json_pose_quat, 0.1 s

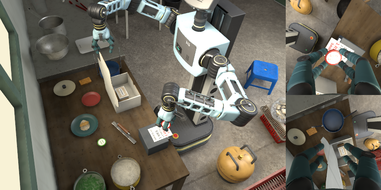R 541 -137 266, -1 1 -100, -96 29 2, 48, tips 19 -30 131, 19 34 131, -19 34 131, -19 -34 131. L 403 353 140, 0 1 -100, 86 51 1, 27, tips 19 22 131, 19 -22 131, -19 -21 131, -19 21 131. Base. Camera 722 821 1012, -25 -59 -77, -92 39 0
{"right": {"position": [0.541, -0.137, 0.266], "rotation": [0.003, 0.594, -0.805, -0.007], "gripper": 0.048, "thumb": [0.019, -0.030, 0.131], "index": [0.019, 0.034, 0.131], "middle": [-0.019, 0.034, 0.131], "ring": [-0.019, -0.034, 0.131]}, "left": {"position": [0.403, 0.353, 0.140], "rotation": [0.001, -0.494, -0.870, -0.004], "gripper": 0.027, "thumb": [0.019, 0.022, 0.131], "index": [0.019, -0.022, 0.131], "middle": [-0.019, -0.021, 0.131], "ring": [-0.019, 0.021, 0.131]}, "base": [0.000, 0.000, 0.000]}

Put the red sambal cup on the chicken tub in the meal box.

{"right": {"position": [0.578, -0.133, 0.247], "rotation": [0.001, 0.706, -0.708, 0.001], "gripper": 0.032, "thumb": [0.019, -0.025, 0.131], "index": [0.019, 0.023, 0.131], "middle": [-0.019, 0.023, 0.131], "ring": [-0.019, -0.023, 0.131]}, "left": {"position": [0.422, 0.290, 0.138], "rotation": [0.001, -0.561, -0.828, -0.003], "gripper": 0.013, "thumb": [0.019, 0.019, 0.130], "index": [0.019, -0.017, 0.130], "middle": [-0.019, -0.016, 0.130], "ring": [-0.019, 0.016, 0.130]}}
